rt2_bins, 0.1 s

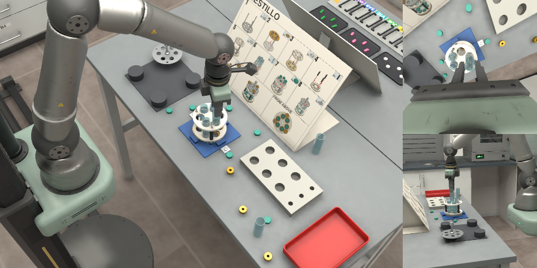R 450 -132 997, 0 -1 -100, -40 -91 1, 25. Base. Camera -67 -767 2004, 35 47 -81, 81 -59 0

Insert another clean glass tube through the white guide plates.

0 128 128 120 128 128 128 212 128 128 128
